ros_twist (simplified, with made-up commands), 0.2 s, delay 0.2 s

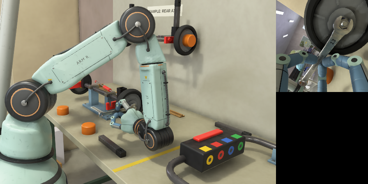R 279 37 89, 0 100 3, 5 3 -100, 8, tips 0 -18 133, 7 5 133, -7 5 133. Base. Camera -215 -772 422, 57 78 -25, 81 -59 2

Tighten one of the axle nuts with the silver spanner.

twist: {linear: {x: 0.000, y: 0.000, z: 0.000}, angular: {x: 0.00, y: 0.00, z: 0.00}}
gripper: {position: 0.000}
thumb: {thumb_x: 0.000, thumb_y: 0.000, thumb_z: 0.000}
index: {index_x: 0.000, index_y: 0.000, index_z: 0.000}
middle: {middle_x: 0.000, middle_y: 0.000, middle_z: 0.000}
cmd_vel: {linear: {x: 0.000, y: 0.000}, angular: {z: 0.00}}
